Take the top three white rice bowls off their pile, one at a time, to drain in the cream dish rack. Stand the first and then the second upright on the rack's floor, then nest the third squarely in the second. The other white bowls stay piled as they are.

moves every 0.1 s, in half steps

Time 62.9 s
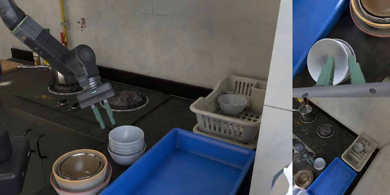C524 R466614464537586465407532481024e382497479

R498504499
R499528502
R501550503
R502554501
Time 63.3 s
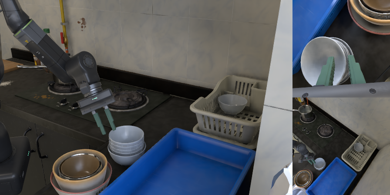C524 R466620464537586465407532481024e388499480

R500542500
R497522501
R497506501
hold
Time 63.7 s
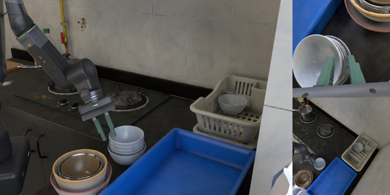C524 R466626464537586465407532481024e393501481

R500500500500500500476
hold
hold
hold
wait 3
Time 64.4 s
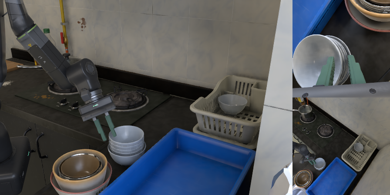C524 R466626464537586465407532481013e394501481

hold
hold
hold
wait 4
R501498498
